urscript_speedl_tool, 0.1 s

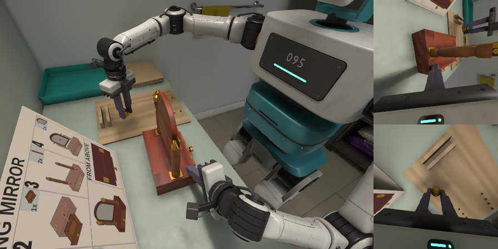R -228 479 546, -1 100 0, 43 0 91, 31. L 42 488 292, -34 60 72, -25 -80 54, 0. Base. Camera 1367, 4 70 71, 100 -6 0

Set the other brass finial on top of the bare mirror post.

speedl(in_tool([-0.101, -0.035, -0.233, 0.00, -0.01, -0.04]), a=5) # right
rq_move(254) # right
speedl(in_tool([0.000, 0.000, 0.000, 0.00, 0.00, 0.00]), a=5) # left
rq_move(255) # left
set_base([0.000, 0.000, 0.00])
